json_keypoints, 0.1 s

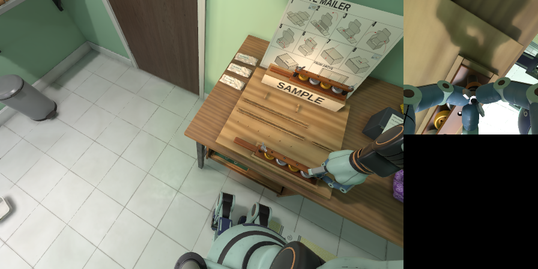R 245 -111 75, -1 0 -100, -98 22 1, 8, tips 0 -9 133, 13 7 132, -10 5 131. Base. Camera 37 228 615, 39 12 -91, 29 -96 0
{"arm": {"points": [245.9, -111.7, 195.1, 258.1, -114.4, 74.9, 231.1, -108.4, 75.2], "thumb": [0.0, -9.4, 133.2], "index": [13.3, 7.0, 132.2], "middle": [-9.7, 5.3, 130.6]}, "base": [0.0, 0.0, 0.000]}

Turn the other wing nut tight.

{"arm": {"points": [245.3, -112.6, 194.9, 258.8, -114.9, 74.7, 229.0, -109.8, 75.1], "thumb": [0.0, -11.5, 133.2], "index": [15.3, 7.6, 132.2], "middle": [-11.7, 6.3, 130.6]}, "base": [0.0, 0.1, 0.001]}
